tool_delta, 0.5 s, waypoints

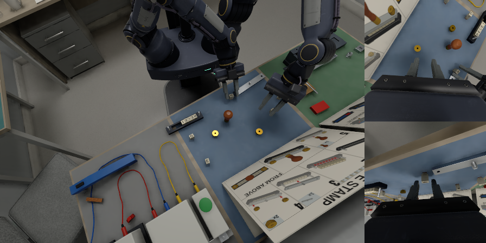R 132 672 394, 16 76 -63, 97 0 24, 32. L 237 608 287, -35 88 -31, -81 -12 58, 32. Camera 705, -11 92 38, 99 12 0

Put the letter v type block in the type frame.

R500500500500500500478 L500500500
